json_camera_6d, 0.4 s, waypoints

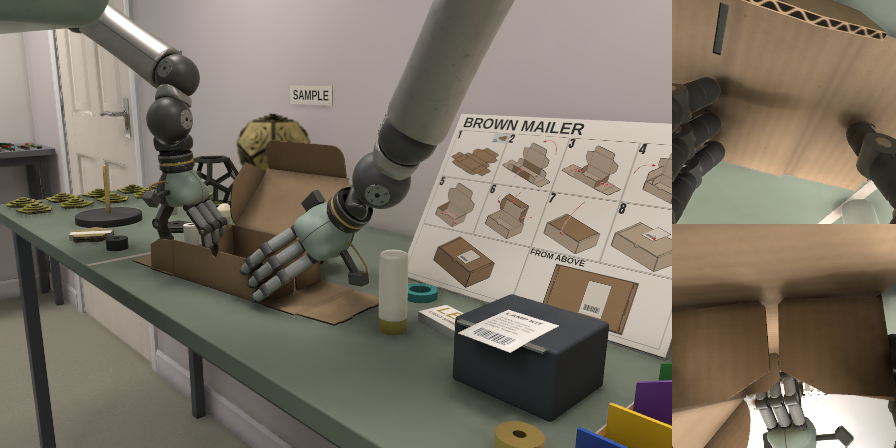R -75 70 929, -58 55 60, -62 18 -76, 126, tips 0 -81 141, 23 76 146, 0 68 146, -23 67 146. L -265 44 1096, 8 95 29, -91 -5 42, 80, tips 0 50 145, 23 -47 146, 0 -48 146, -23 -47 147. Base. Camera 322, 0 -97 -23
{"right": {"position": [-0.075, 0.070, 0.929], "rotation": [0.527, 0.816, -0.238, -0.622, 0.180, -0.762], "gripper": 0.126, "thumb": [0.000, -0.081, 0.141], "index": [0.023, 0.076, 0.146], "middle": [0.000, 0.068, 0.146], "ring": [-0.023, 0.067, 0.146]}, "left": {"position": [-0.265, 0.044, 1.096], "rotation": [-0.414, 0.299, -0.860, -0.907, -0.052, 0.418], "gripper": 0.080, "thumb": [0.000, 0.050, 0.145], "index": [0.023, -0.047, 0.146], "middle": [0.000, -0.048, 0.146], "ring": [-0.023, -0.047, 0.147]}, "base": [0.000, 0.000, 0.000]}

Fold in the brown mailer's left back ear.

{"right": {"position": [-0.075, 0.073, 0.929], "rotation": [0.531, 0.813, -0.239, -0.623, 0.183, -0.761], "gripper": 0.115, "thumb": [0.000, -0.070, 0.145], "index": [0.023, 0.076, 0.145], "middle": [0.000, 0.057, 0.149], "ring": [-0.023, 0.055, 0.148]}, "left": {"position": [-0.228, 0.044, 1.079], "rotation": [-0.623, 0.302, -0.721, -0.779, -0.160, 0.606], "gripper": 0.080, "thumb": [0.000, 0.050, 0.145], "index": [0.023, -0.048, 0.146], "middle": [0.000, -0.049, 0.146], "ring": [-0.023, -0.048, 0.147]}, "base": [0.000, 0.000, 0.000]}
